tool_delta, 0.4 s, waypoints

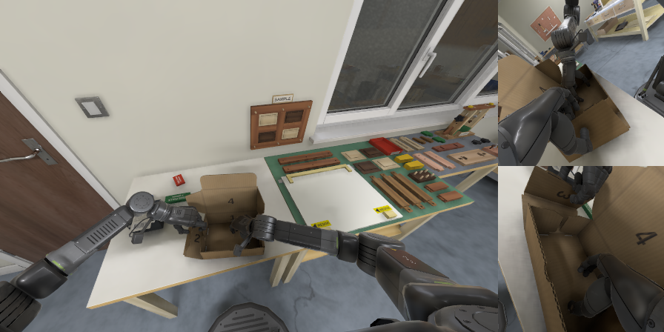R -33 690 321, 0 100 0, -71 0 71, 59, tips 15 10 125, 24 85 125, 6 83 125, -10 40 66, -21 39 60. L -204 614 304, 19 98 2, -98 19 -7, 23, tips 17 -20 108, 17 -72 108, 6 -45 76, -10 -40 67, -21 -39 60. Base. Camera 708, 0 67 74, 100 0 0

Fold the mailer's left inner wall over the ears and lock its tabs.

R498492514501500500513t501489499i500500500m500503501r500500500l500500500 L500484492491500500495t500496498i500500500m500501499r500500499l500500500 B500500500
